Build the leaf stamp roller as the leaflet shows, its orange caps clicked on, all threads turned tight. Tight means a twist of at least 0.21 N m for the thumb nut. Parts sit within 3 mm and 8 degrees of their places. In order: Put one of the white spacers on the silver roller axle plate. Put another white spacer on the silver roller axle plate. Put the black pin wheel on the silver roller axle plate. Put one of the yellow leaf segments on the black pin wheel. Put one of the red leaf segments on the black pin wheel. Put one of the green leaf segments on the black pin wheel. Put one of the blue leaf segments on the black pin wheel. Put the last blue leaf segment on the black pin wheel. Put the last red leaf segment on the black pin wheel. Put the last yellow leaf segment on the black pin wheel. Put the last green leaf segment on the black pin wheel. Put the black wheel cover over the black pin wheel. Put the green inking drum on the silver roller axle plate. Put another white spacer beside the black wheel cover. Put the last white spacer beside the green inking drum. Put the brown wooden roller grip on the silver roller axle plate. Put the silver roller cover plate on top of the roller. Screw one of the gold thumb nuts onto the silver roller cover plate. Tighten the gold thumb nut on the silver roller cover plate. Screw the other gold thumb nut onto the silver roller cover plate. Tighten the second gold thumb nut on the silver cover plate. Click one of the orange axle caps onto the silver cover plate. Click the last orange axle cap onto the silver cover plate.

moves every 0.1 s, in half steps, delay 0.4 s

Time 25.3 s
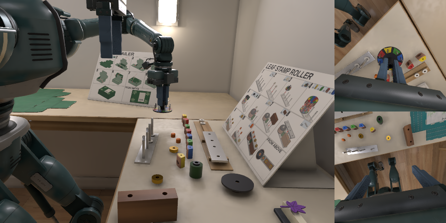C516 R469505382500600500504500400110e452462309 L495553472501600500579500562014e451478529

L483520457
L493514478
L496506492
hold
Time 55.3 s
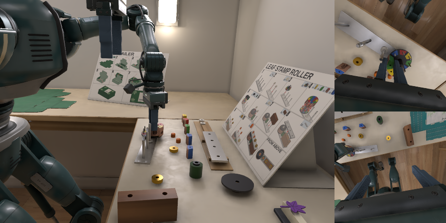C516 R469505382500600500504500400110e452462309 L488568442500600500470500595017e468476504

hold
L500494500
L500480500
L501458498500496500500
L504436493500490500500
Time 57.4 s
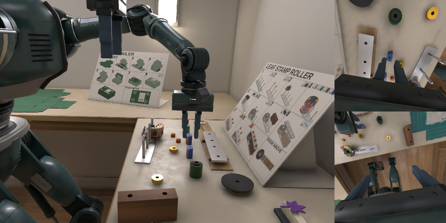C516 R469505382500600500504500400110e452462309 L516563413500600500400500505021e475480469

L500536500499500502500
L500536500
L500530500500500500500
L501518498
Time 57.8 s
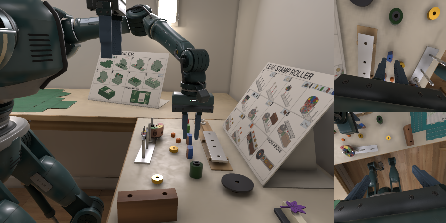C516 R469505382500600500504500400110e452462309 L516565413500600500400500506024e475481469

L501508498
L500502500
hold
hold
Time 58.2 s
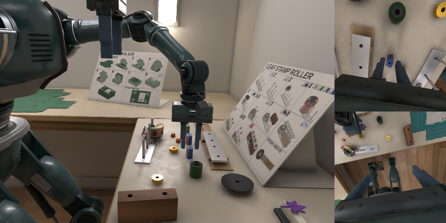C516 R469505382500600500504500400110e452462309 L516572413500600500400500506028e476485468

L500500500500500500497
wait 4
L500500500500500500497
L500500500500500500497
hold
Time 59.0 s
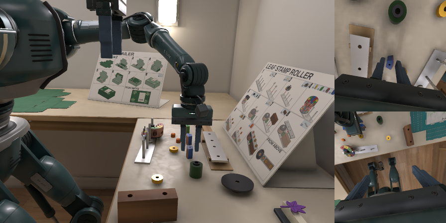C516 R469505382500600500504500400110e452462309 L516573413500600500400500506028e476486468

L500500500500500500497
hold
L500500500500500500497
hold
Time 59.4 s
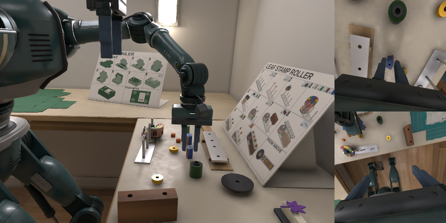C516 R469505382500600500504500400110e452462309 L516573413500600500400500506022e476486468

L500500500500500500497
hold
L500498500500500500497
L500488500
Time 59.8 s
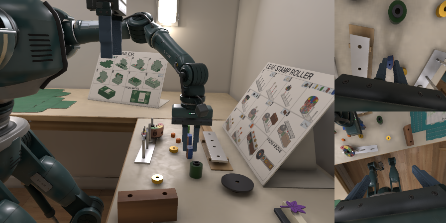C516 R469505382500600500504500400110e452462309 L516573413500600500400500506018e476486468

L500472500500502500500
L500448500500510500500
L498428503500522500500
L489418519500548500500
L477426538502574501500
L467446560501586498500
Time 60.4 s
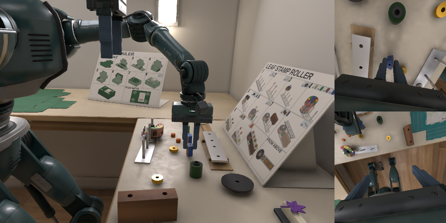C516 R469505382500600500504500400110e452462309 L516570413500600500400500506017e476484468

L458470573501590498500
L452488581502590501500
L450496585502590501500
L452500586500590500500e470494591
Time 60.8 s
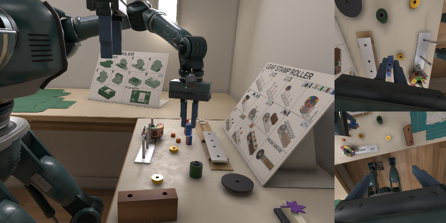C516 R469505382500600500504500400110e452462309 L514554417500600500408500540017e474475476

L452502586502592501500
L452508581503588499500
L456516576503584499500
L465528563502574501500
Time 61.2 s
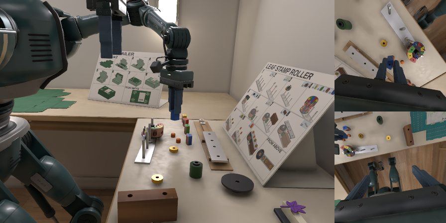C516 R469505382500600500504500400110e452462309 L504550434500600500453500588017e470471496

L475538544502558501500
L486534524500536500500
L493524510500518500500
L499512502500508500500
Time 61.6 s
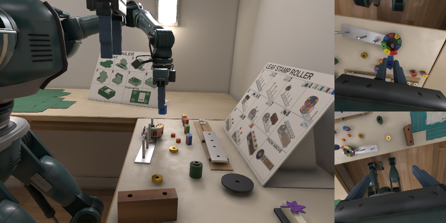C516 R469505382500600500504500400110e452462309 L493551451501600500516500599017e462472514

L500508500
hold
hold
hold
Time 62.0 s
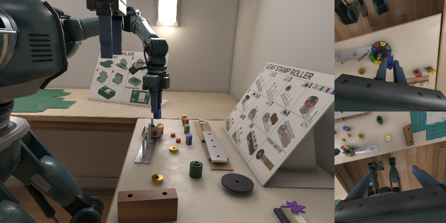C516 R469505382500600500504500400110e452462309 L490558457501600500545500589017e459476520

L500502500500502500500
L500506500
L500510500500502500500
L501510498
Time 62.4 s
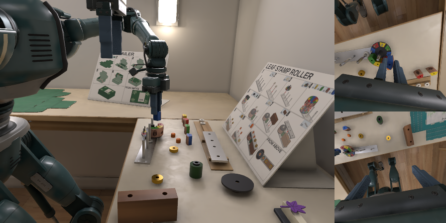C516 R469505382500600500504500400110e452462309 L489559457500600500546500589017e459477520

L501510498e504498493
L501510498
L501510498
L499510497
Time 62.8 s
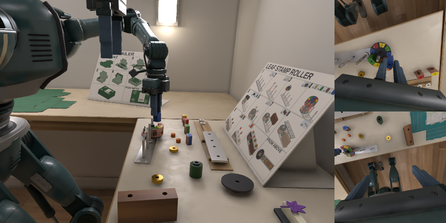C516 R469505382500600500504500400110e452462309 L489561457500600500547500588017e459477520

L499510497500504500500
L501510498500510500500
L504510498500516500500
L507510497500520500500
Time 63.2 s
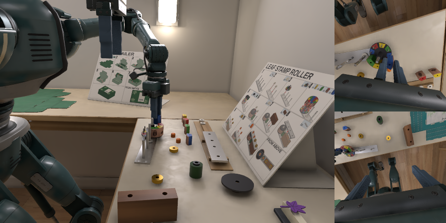C516 R469505382500600500504500400110e452462309 L490563457500600500547500588017e460478519

L507508497500522500500
L505508496500524500500
L505510496500524500500
L505510496500526500500
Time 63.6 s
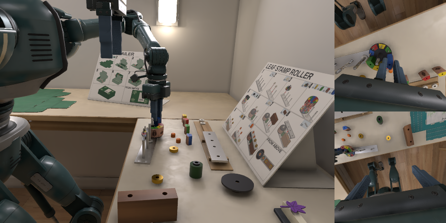C516 R469505382500600500504500400110e452462309 L490565456500600500555500584017e461479519

L505508496500524500500
L505508496500520500500
L503510495500516500500
hold
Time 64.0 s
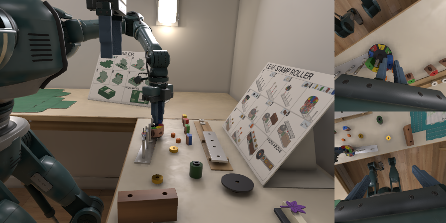C516 R469505382500600500504500400110e452462309 L491567456500600500569500573017e462481518

L500502500
hold
hold
L500500500500502500504
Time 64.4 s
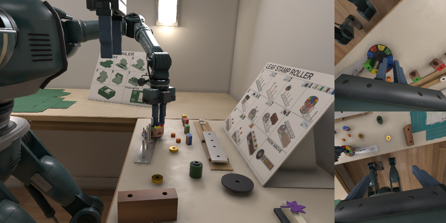C516 R469505382500600500504500400110e452462309 L492569455500600500578500562017e463482516

hold
L500498500
L500488500
L500472500
L502446497500504500500e492468502
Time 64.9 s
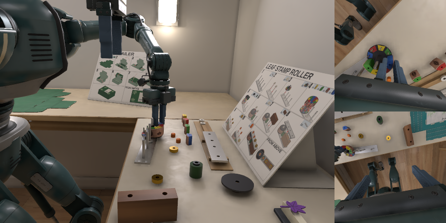C516 R469505382500600500504500400110e452462309 L492569455500600500579500562021e463482516

L511430491500510500500
L541446472501528498500
L570474453501544498500
L584496443502552501500
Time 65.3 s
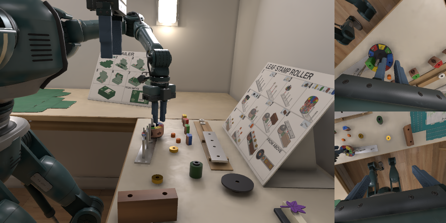C516 R469505382500600500504500400110e452462309 L492565455500600500579501561021e463481517

L581512444500552500500
L569526452500548500500
L552536465498540499500
L531536480499524497500
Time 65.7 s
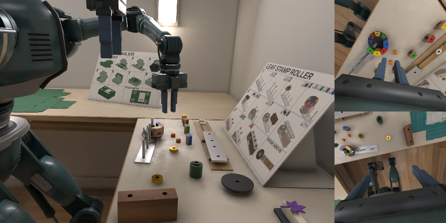C516 R469505382500600500504500400110e452462309 L503555448500600500591500541021e465477511

L516528491499512497500
L507514497
hold
hold
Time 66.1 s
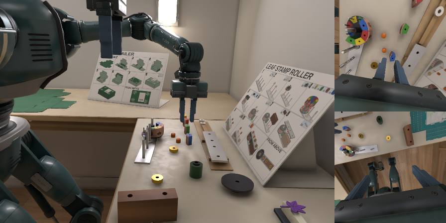C516 R469505382500600500504500400110e452462309 L516561439499600500600501510021e473484497

hold
L500514500500500500507
L501526503502498501500
L501536503
L502534501
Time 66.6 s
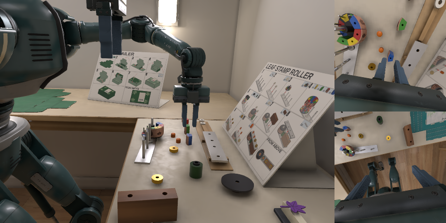C516 R469505382500600500504500400110e452462309 L518564438500600500600500506021e474486495

L500530500
L500520500
L500510500
hold
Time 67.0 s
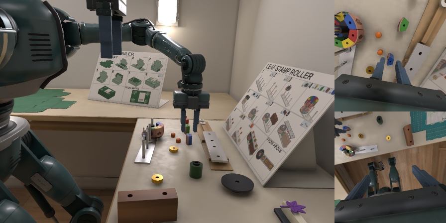C516 R469505382500600500504500400110e452462309 L518569439500600500600500507028e474489494

hold
L500500500498500499497
hold
L500500500500500500497
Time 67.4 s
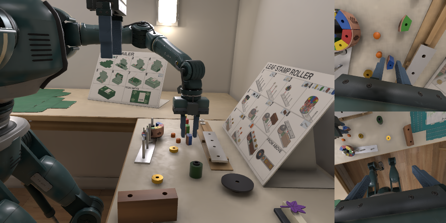C516 R469505382500600500504500400110e452462309 L518573439500600500600500507028e474491493

L500500500502500501497
hold
L500500500500500500497
hold
L500500500500500500497
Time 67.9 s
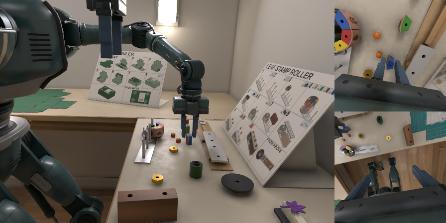C516 R469505382500600500504500400110e452462309 L518573439500600500600500507025e474491494

hold
L500500500500500500497
hold
L500500500500500500497
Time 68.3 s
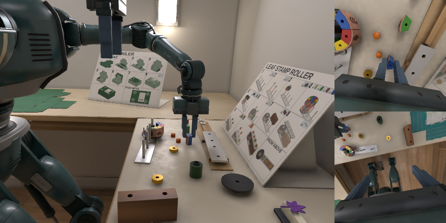C516 R469505382500600500504500400110e452462309 L518573439500600500600500507019e474491494

L500498500
L500488500
L498470499
L498444499500494500500e494464508
L494422501500488500500e491452513
L472416505500478500500e485446526
L444422511500466500500e476444542
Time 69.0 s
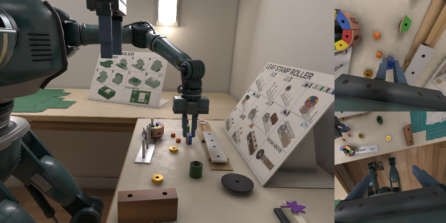C516 R469505382500600500504500400110e452462309 L518572439500600500600500507017e474491494

L417448516500460500500e471448550
L398476518499460502500
L390496520499460502500
L394508520499460502500
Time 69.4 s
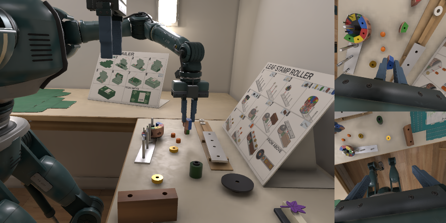C516 R469505382500600500504500400110e452462309 L515557439500600500599500516017e472482497

L411526517501464503500
L431540513501470503500
L458538508502482501500
L482528502500490500500e503504495
